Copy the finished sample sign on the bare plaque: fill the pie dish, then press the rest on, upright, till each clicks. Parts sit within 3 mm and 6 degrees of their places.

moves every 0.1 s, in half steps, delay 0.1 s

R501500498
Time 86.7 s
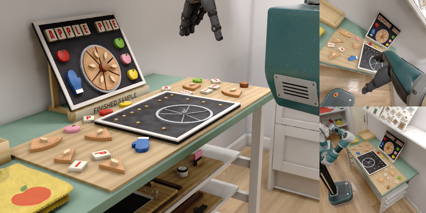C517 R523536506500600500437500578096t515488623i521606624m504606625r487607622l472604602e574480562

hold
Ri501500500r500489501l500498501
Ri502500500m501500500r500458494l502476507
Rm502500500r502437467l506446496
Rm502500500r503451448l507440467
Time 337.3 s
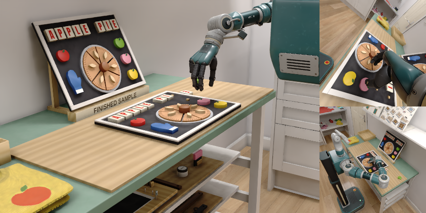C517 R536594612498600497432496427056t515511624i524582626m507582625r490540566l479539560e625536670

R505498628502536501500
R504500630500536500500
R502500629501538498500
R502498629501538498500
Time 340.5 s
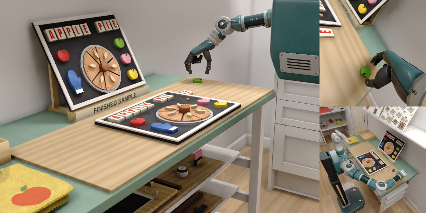C517 R538605704497600500400497507055t515511624i524582626m507582625r490540566l479539560e636540669

R490526492t500503500i500498500m500498500r500500499l500501500
R496516494t500499500i500499500r500500501
R502514496r500500501l500500501
R502516496
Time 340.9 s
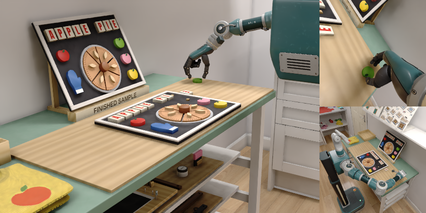C517 R536610703497600500400497507048t515516624i524579626m507579625r490540566l479540560e634541669

R501518498
R501516498
R501508498
hold
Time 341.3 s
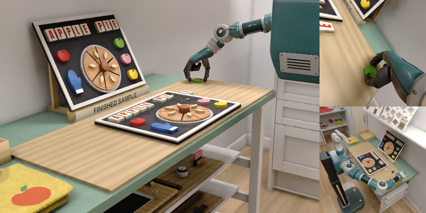C517 R536613703497600500400497507050t515514624i524579626m507579625r490540566l478539560e634543669

hold
R500500496t500505500i500495500m500495500
R502496494
Rt500505500i500494500m500495500
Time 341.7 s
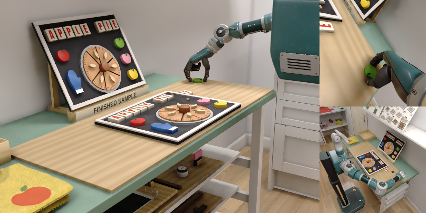C517 R536613703497600500400497507044t515516624i524575626m507575625r490540566l478539560e634542669

R500496496t500505500i500494500m500495500
Rt500504500i500494500m500495500
Rt500499500i500499500m500494500
Rt500507499i500496499m500497499r500500499
